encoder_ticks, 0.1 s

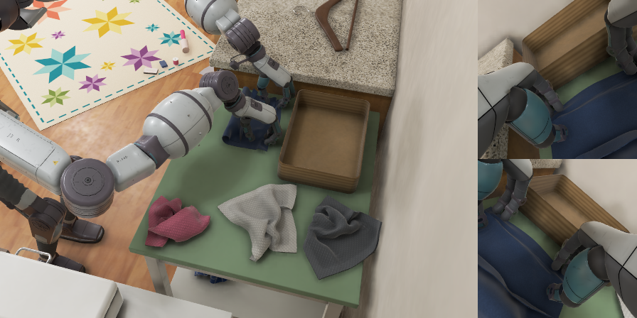R joints 97 16 -77 86 -144 73 -121, 829 129 23, 1 1 -100, 98 20 1, 27, tips 21 34 153, 30 82 155, 6 82 154. L joints 98 54 -79 94 51 -57 47, 843 299 22, -1 0 -100, -100 3 1, 27, tips 21 -34 153, 30 -82 154, 6 -81 154. Torso joints 401. Camera 1004 -855 1079, -16 63 -76, 97 23 -1
3151,2229,1170,3028,412,2882,673,27,21,34,153,30,82,155,6,82,154,3167,2663,1152,3123,2631,1401,2579,27,21,-34,153,30,-82,154,6,-81,154,401

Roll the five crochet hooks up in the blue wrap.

3150,2229,1169,3027,410,2879,673,28,21,35,153,30,82,154,6,82,154,3165,2663,1152,3121,2629,1403,2580,27,21,-35,153,30,-82,154,6,-82,154,401
